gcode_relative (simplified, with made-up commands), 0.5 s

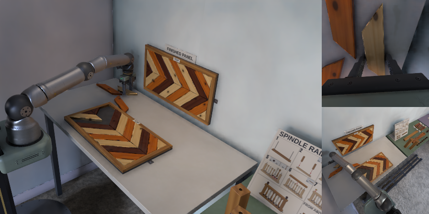R 761 154 9, 0 0 -100, 98 20 0, 53. Base. Camera -310 -1264 888, 61 62 -49, 74 -67 6

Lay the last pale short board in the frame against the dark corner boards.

G91 G1 X-0.1 Y0.0 Z-0.3 A0.0 B0.0 C0.0 S13.2
